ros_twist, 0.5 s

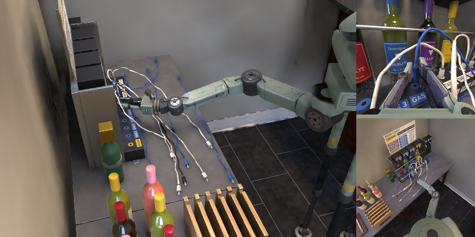R 1073 -153 899, 100 -7 -4, -7 -100 1, 14. Base. Camera 651 1219 1924, 10 -78 -62, -99 -10 -3

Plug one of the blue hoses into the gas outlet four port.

twist: {linear: {x: 0.000, y: 0.002, z: -0.029}, angular: {x: -0.02, y: -0.01, z: 0.00}}
gripper: {position: 0.000}
cmd_vel: {linear: {x: 0.000, y: 0.000}, angular: {z: 0.000}}
